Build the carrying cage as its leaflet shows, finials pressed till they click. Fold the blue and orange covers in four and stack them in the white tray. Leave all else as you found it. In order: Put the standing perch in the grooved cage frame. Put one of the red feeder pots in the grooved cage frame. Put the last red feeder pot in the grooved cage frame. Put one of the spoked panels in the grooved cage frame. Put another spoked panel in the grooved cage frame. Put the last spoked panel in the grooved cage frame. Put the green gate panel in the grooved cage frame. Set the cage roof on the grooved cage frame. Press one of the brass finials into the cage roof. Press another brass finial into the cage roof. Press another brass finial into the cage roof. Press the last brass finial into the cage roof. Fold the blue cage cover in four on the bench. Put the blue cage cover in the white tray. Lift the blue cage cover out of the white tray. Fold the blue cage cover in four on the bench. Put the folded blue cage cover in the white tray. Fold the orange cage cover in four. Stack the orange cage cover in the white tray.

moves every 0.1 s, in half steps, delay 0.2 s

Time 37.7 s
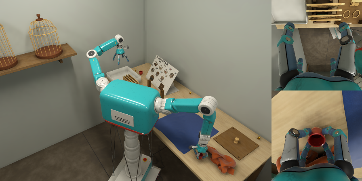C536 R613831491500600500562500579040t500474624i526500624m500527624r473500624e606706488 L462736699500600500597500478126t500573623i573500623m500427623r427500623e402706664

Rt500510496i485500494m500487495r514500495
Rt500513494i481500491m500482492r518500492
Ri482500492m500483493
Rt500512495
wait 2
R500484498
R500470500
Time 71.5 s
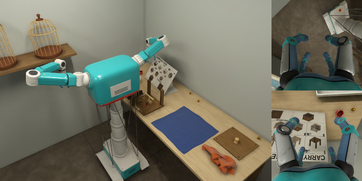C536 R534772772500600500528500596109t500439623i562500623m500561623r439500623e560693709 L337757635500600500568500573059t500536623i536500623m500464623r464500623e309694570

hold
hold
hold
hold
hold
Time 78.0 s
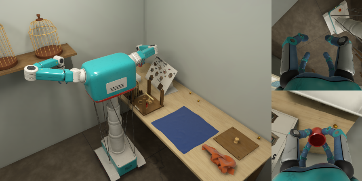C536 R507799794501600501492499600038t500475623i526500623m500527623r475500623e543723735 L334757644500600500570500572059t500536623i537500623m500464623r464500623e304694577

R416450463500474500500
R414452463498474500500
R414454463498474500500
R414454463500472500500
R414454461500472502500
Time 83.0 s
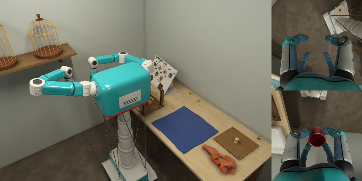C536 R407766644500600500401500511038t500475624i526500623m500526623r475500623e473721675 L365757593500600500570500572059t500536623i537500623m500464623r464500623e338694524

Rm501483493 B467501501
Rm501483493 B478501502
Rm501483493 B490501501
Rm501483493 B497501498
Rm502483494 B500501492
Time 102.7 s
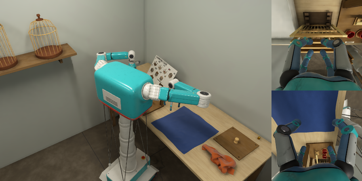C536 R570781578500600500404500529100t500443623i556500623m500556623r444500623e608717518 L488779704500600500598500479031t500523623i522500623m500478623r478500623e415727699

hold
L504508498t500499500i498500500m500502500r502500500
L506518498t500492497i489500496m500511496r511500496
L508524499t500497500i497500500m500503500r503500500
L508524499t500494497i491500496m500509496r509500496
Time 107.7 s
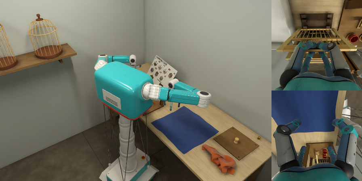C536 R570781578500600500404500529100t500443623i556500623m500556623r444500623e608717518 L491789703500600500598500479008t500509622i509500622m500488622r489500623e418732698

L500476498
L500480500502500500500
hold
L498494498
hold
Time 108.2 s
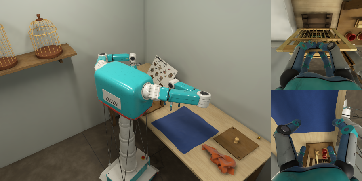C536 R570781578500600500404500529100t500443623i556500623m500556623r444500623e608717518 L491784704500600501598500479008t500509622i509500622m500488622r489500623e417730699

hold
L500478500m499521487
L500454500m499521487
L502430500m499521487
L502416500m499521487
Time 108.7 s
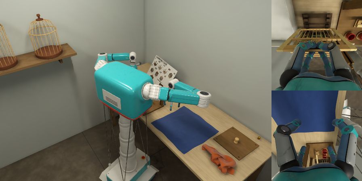C536 R570781578500600500404500529100t500443623i556500623m500556623r444500623e608717518 L491779704500600500598500479008t500509622i509500622m500488622r489500623e418728699

L502408500m499521487
L500408500498500500500m499521487
L500408500m498521487e510444507
L502410500m498521487e504424506
L506410496i481500488m498521487e508424503
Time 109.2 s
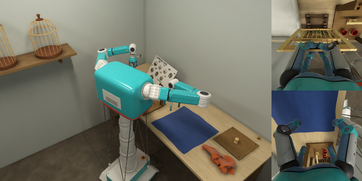C536 R570781578500600500404500529100t500443623i556500623m500556623r444500623e608717518 L491757704500600500598500479008t500509622i509500622m500488622r489500623e419716702

L513414491m498521487e518430499
L531434478m498521487e536442498
L552458463m498521487e556456498
L569476452i481500487m498521486e566478498
L571490450m498521486e572496497
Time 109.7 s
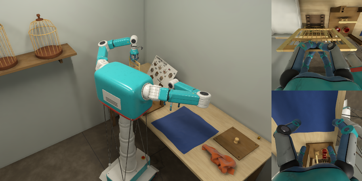C536 R570781578500600500404500529100t500443623i556500623m500556623r444500623e608717518 L498738700500600500598500479008t500509622i509500622m500488622r489500623e427699702

L571496448t499486492m498521486e575502493
L571494448t499486492m498521486e577496487
L574494447t499486492m498521486
L574494447498500498500t499486492m498521486
L571494448t499486492m498521487
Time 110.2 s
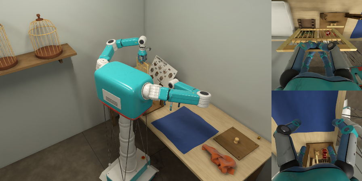C536 R570781578500600500404500529100t500443623i556500623m500556623r444500623e608717518 L518737686499600500598501479007t500509623i509500622m500488622r489500623e448698699

L569494450m498521486
L571496448m498521486
L572496446t499486492m498521486
L559502452t499486492m498521486
L547506459t499486492m498521486
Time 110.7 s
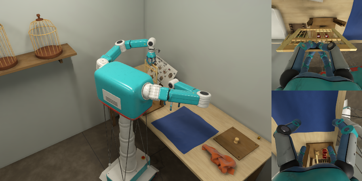C536 R570781578500600500404500529100t500443623i556500623m500556623r444500623e608717518 L537736673500600499598500479007t500509623i509500622m500488622r489500623e468697690

L528512468t499486492m497521486
L516514475t499486492m497521486
L505508486t499486492m497521486
L500500494t499486492m497521486
Lt499486492m497521486
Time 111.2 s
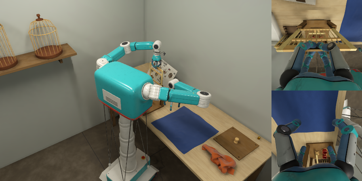C536 R570781578500600500404500529100t500443623i556500623m500556623r444500623e608717518 L545739665500600500598500479007t500509623i509500622m500488622r489500623e476698685

Lt499486492m497521486
L498498500t499486492i481499488m497521486
L496502500t499486492i481499488m497521486
L496506498498498500500t499486492i481499488m497521486r522499486
L496508498t499486492i481499488m497521486r522499486
L496508498t499486492i481499488m497521486r522499486
L496508500t499486492i481499488m497521486r522499486
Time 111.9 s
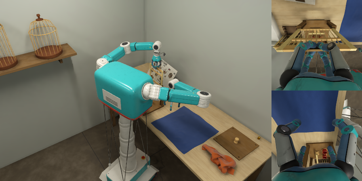C536 R570781578500600500404500529100t500443623i556500623m500556623r444500623e608717518 L545741665500600499598500480007t500509623i509500622m500488622r489500623e475699686

L498508500t499486492i481499488m497521486r522499486
L498510498t499486492i481499488m497521486r522499486
L500510496t499486492i481499488m497521486r522499486
L500506498t499486492i481499488m497521486r522499486
L498502498t499486492i481499488m497521486r522499486
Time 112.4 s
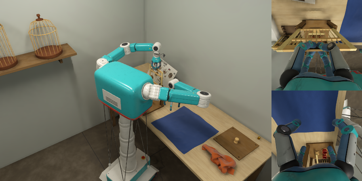C536 R570781578500600500404500529100t500443623i556500623m500556623r444500623e608717518 L544744665500600499598500480007t500509623i509500622m500488622r489500623e475701686

Lt499486492i481499488m497521486r522499486
L498498500t499486492i481499488m497521486r522499486
Lt499486492i481499488m497521486r522499486
Lt499486492i481499488m497521486r522499486
Lt499486491i481499488m497521485
Lt499486491i481499488m497521485
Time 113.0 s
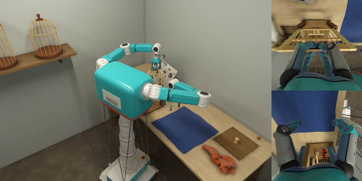C536 R570781578500600500404500529100t500443623i556500623m500556623r444500623e608717518 L545745665500600499598500480007t500509623i509500622m500488622r489500623e475701686

Lt499486491i482499488m497521485
L500498496t499486492i482499488m496521486r522499486
Lt499486492i482499488m496521486r522499486
L500498496500502500500t499486492i482499488m496521486r522499486
Lt499486492m496521486r522499486
Lt499486492m496521486r522499486
L498496498t499486492m496521486r522499486
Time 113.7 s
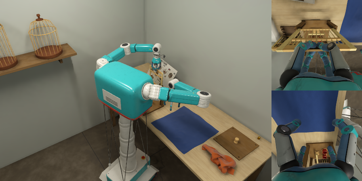C536 R570781578500600500404500529100t500443623i556500623m500556623r444500623e608717518 L545745665500600499598500479007t500509623i509500622m500488622r489500623e475701686

Lt499486492i482499489m496521486r522499486
Lt499486492i482499489m496521486r522499486
Lt499486492i482499489m496521486r522499486
Lt499486492i482499489m496521486r522499486
L498498498t499486492i482499489m496521486r522499486
L500500498t499486492i482499489m496521486r522499486
Lt499486492i482499489m496521486r522499486
Lt499486492i482499489m496521486r522499486
L498498500t499486492i482499489m496521486r522499486
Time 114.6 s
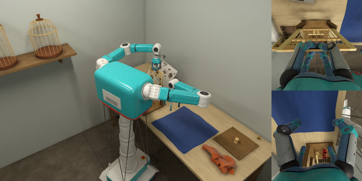C536 R570781578500600500404500529100t500443623i556500623m500556623r444500623e608717518 L545746665500600499598500479007t500509623i509500622m500489622r489500623e475701686

Lt499486492i482499489m496521486r522499486
Lt499486492i482499489m496521486r522499486
Lt499486492i482499489m496521486r522499486
L498500498t499486492i482499489m496521486r522499486
L498502498t499486492i482499489m496521486r522499486
L498504498t499486492i482499489m496521486r522499486
L498504498t499486492i482499489m496521486r522499486
L498502498t499486491i482499489m496521486r522499486
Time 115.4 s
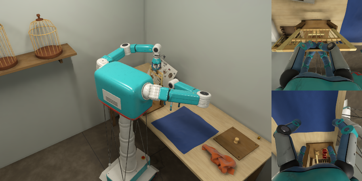C536 R570781578500600500404500529100t500443623i556500623m500556623r444500623e608717518 L545747665500600499598500479007t500509623i509500622m500489622r489500623e475702686

L500502498t499486491i482499489m496521486r522499485
L500504500t499486491i482499489m496521486r522499485
L498504500t499486492i482499489m496521486r522499486
L498502498t499486492i482499489m496521486r522499486
L498502498t499486492i482499489m496521486r522499486
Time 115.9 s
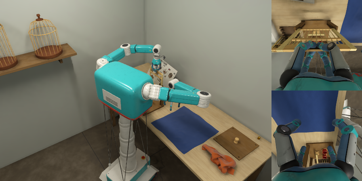C536 R570781578500600500404500529100t500443623i556500623m500556623r444500623e608717518 L545748665500600498598500479007t500509623i509500622m500489622r489500623e475703686

L498502498t499486492i482499489m496521486r522499486
L498502498t499486492i482499489m496521486r522499486
L498502498t499486491i483499489m496521486r522499486
L500504498t499486491i483499489m496521486r522499486
L500504498t499486491i483499489m496521486r522499486
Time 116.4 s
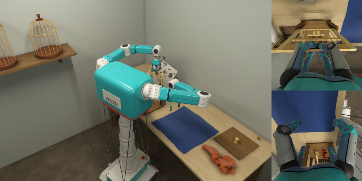C536 R570781578500600500404500529100t500443623i556500623m500556623r444500623e608717518 L545750665500600499598500479007t500509623i510500622m500489622r489500623e475703686

Lt499486492i483499489m496521486r522499486
Lt499486492i483499489m496521486r522499486
Lt499486492m496521486r522499486
Lt499486492m496521486r522499486
Lt499486492m496521486r522499486
L498500500t499486492m496521486r522499486
L498504500t499486492i483499490m496521486r522499486
L498508500t499486492i483499490m496521486r522499486
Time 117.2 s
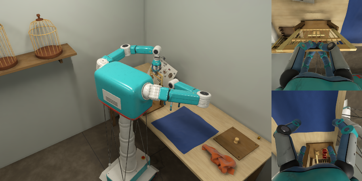C536 R570781578500600500404500529100t500443623i556500623m500556623r444500623e608717518 L545751664500600498598500479007t500509623i510500622m500489622r489500623e475704686

L498508498t499486492i483499490m495521486r522499486
L498510498t499486491i483499489m495521485r522499485
L498510498t499486491i483499489m495521485r522499485
L498508498t499486492m495521486r522499486
L498508500t499486491i483499489m495521486r522499485
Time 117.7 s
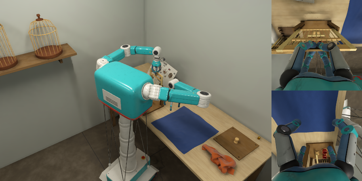C536 R570781578500600500404500529100t500443623i556500623m500556623r444500623e608717518 L545754665500600498598500479007t500509623i510500622m500489622r489500623e475706687

L500508500t499486491i483499489m495521486r522499485
L500508498t499486492i483499490m495521486r522499486
L498508498t499486492i483499490m495521486r522499486
L498510498t499486492i483499490m495521486r522499486
L498510500t499486491i483499489m495521486r522499485
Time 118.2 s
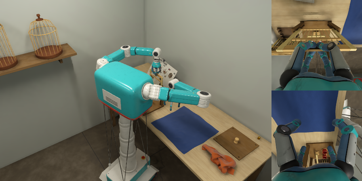C536 R570781578500600500404500529100t500443623i556500623m500556623r444500623e608717518 L545757665500600498598500479007t500509623i510500622m500489622r489500623e475707687

L498510498t499486491i483499489m495521486r522499485
L498508498t499486491i483499489m495521486r522499485
L498508498t499486492i483499490m495521486r522499486
L498508500t499486492i483499490m495521486r522499486
L498508500t499486492i483499490m495521486r522499486
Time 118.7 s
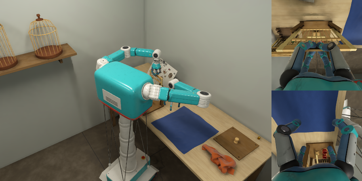C536 R570781578500600500404500529100t500443623i556500623m500556623r444500623e608717518 L545760665500600498598500479007t500509623i510500622m500489622r489500623e475709687

L500508498t499486492i483499490m495521486r522499486
L500508498t499486491i483499489m495521486r522499485
L498508498t499486491i483499489m495521486r522499485
L498508500t499486491i483499489m495521486r522499485
L498510500t498486492i483499490m495521486r522499486
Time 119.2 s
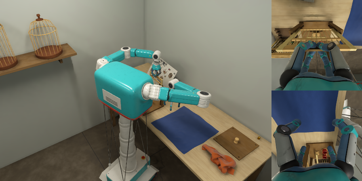C536 R570781578500600500404500529100t500443623i556500623m500556623r444500623e608717518 L545763665500600499598500479007t500509623i510500622m500489622r489500623e475711687

L498510500t498486492i483499490m495521486r522499486
L498508498t498486492i483499490m495521486r522499486
L498508498t498486492i483499490m495521486r522499486
L498508498t498486491i483499489m495521486r522499485
L498508500t498486491i483499489m495521486r522499485
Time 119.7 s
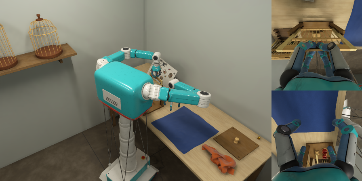C536 R570781578500600500404500529100t500443623i556500623m500556623r444500623e608717518 L545766665500600498598500479007t500509623i510500622m500489622r489500623e474712687

L498508500t498486491m495521486r522499485
L500508498t498486492i483499490m495521486r522499486
L500508498t498486492i483499490m495521486r522499486
L498510498t498486492i483499490m495521486r522499486
L498510500t498486492i483499490m495521486r522499486
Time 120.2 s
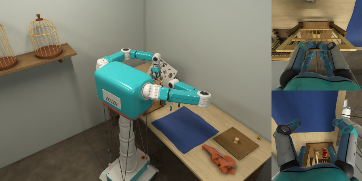C536 R570781578500600500404500529100t500443623i556500623m500556623r444500623e608717518 L545769665500600498598500479007t500509623i510500622m500489622r489500623e475714687

L498508500t498486492i483499490m495521486r522499486
L498508500t498486491m495521486r522499485
L498508498t498486491m495521486r522499485
L498508498t498486491m495521486r522499485
L498508498t498486492i483499490m495521486r522499486
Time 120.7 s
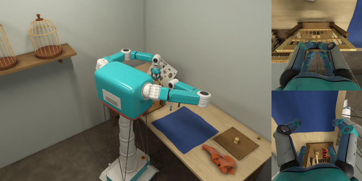C536 R570781578500600500404500529100t500443623i556500623m500556623r444500623e608717518 L545772665500600498598500479007t500509623i510500622m500489622r489500623e474716687

L500510498t498486492i483499490m495521486r522499486
L500510498t498486492i483499490m495521486r522499486
L498508498t498486492i483499490m495521486r522499486
L498508500t498486491m495521486r522499485
L498508500t498486491m495521486r522499485
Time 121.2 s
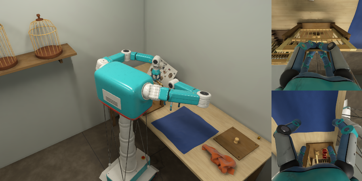C536 R570781578500600500404500529100t500443623i556500623m500556623r444500623e608717518 L545776665500600498598500479007t500509623i510500622m500489622r489500623e474718686

L498508498t498486491m495521486
L498508498t498486492i483499490m495521486r522499486
L498508498t498486492i483499490m495521486r522499486
L498510500t498486492i483499490m495521486r522499486
L498510500t498486491i483499490m495521486r522499485
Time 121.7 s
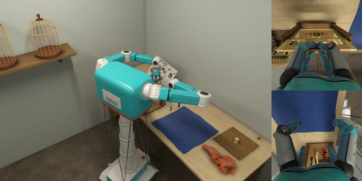C536 R570781578500600500404500529100t500443623i556500623m500556623r444500623e608717518 L545779665500600498598500479007t500509623i510500622m500489622r489500623e474719686

L500508500t498486491m495521486
L500508498t498486492i483499490m495521486r522499486
L498508498t498486492i483499490m495521486r522499486
L498508500t498486492i483499490m495521486r522499486
L498508500t498486492i483499490m495521487r522499486
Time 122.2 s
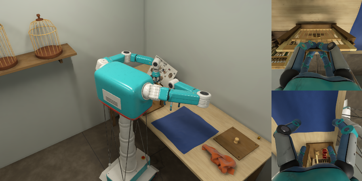C536 R570781578500600500404500529100t500443623i556500623m500556623r444500623e608717518 L545782665500600498598500479007t500509623i510500622m500489622r489500623e474721686

L498508498t498486492i483499490m495521487r522499486
L498508498t498486491m494521486
L498510500t498486491i484499490m494521486r522499485
L498510500t498486492i484499490m494521486
L498508500t498486492i484499490m494521486r522499486
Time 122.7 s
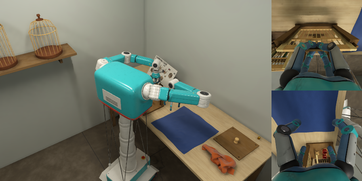C536 R570781578500600500404500529100t500443623i556500623m500556623r444500623e608717518 L545785665500600498598500479007t500509623i510500622m500489622r489500623e474722685

L498508498t498486492i484499490m494521486r522499486
L498510500t498486491i484499490m494521486r522499485
L498510500t498486491i484499490m494521486r523499485
Lt498486491i484499490m494521486r523499485
L498500500t498486492i484499490m494521486r522499486
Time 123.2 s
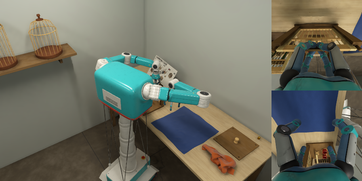C536 R570781578500600500404500529100t500443623i556500623m500556623r444500623e608717518 L545788665500600498598499479007t500509623i510500622m500489622r489500623e474724685

Lt498486492i484499490m494521486r522499486
Lt498486492i484499490m494521486
Lt498486491i484499490m494521486r523499485
L500500500t498486491i484499490m494521486r523499485
L500504500t498486491i484499490m494521486
L498506500t498486492i484499490m494521486r522499486
L498504498t498486492i484499490m494521486r522499486
